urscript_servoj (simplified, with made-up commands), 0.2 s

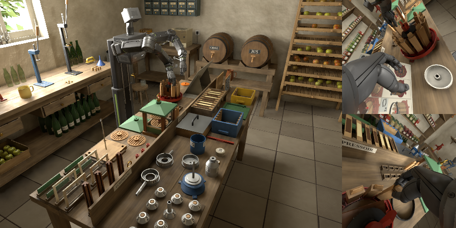R joints 105 6 -129 103 72 -79 145, 487 -50 183, 0 0 -100, 71 -70 0, 11, tips 13 26 104, 20 49 105, 6 49 105, -8 35 48, -18 35 43. L joints 99 73 -125 116 100 -32 -31, 431 244 179, 0 0 -100, -48 88 0, 47, tips 12 -9 105, 20 -68 105, 5 -69 106, -8 -34 56, -18 -33 50. Torso joints 840. Base. Camera 1334 -1715 907, -41 78 -47, 89 46 -2
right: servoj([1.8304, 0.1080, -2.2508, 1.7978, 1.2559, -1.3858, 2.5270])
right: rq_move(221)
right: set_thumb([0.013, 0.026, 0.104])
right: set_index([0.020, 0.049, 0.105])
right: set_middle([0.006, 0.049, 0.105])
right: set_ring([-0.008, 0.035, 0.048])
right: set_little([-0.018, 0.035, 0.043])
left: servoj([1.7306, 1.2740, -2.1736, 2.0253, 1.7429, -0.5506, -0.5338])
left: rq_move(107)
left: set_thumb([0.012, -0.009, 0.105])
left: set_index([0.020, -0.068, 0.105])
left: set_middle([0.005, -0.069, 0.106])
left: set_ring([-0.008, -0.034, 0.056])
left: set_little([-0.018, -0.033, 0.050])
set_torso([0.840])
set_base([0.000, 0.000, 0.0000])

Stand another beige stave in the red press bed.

right: servoj([1.8407, 0.0869, -2.2714, 1.7957, 1.2699, -1.3650, 2.5411])
right: rq_move(255)
right: set_thumb([0.015, 0.046, 0.096])
right: set_index([0.018, 0.038, 0.101])
right: set_middle([0.005, 0.041, 0.102])
left: rq_move(105)
left: set_thumb([0.012, -0.010, 0.105])
left: set_index([0.020, -0.069, 0.105])
set_base([0.000, 0.000, -0.0001])
